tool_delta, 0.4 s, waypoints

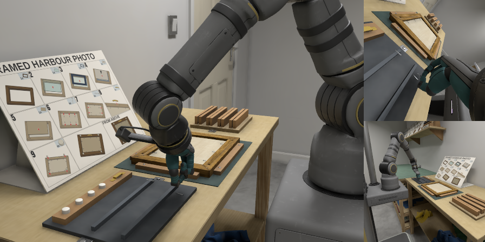R -4 318 653, -1 100 0, 46 0 89, 0, tips 15 34 90, 16 45 91, 6 37 54. Base. Camera 352, 0 27 96, 100 0 0

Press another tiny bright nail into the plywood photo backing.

R505587495500500538500t500503498i500497499m500500500 B500500500
